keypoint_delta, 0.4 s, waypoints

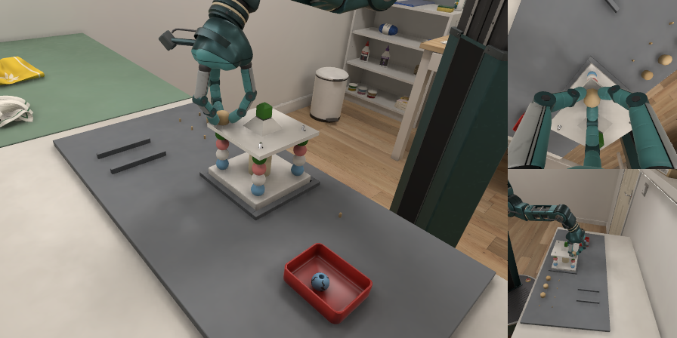R -43 274 583, 0 100 0, 62 0 78, 21, tips 0 -19 152, 16 9 152, -16 9 152. Base. Camera 429, 3 56 83, 100 -5 0

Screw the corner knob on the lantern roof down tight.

R501500499503500491493500512t500497500i504502500m497502500 B500500500
